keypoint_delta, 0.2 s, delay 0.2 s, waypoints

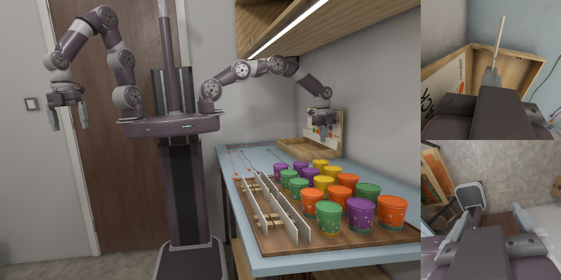R -516 65 782, 0 100 0, -100 0 -5, 94. L 543 253 1049, 3 100 -4, -100 3 -6, 2. Base. Camera 347, -2 20 98, 100 8 0

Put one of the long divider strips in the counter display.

R500500500 L497501573501499503492500502 B500500500
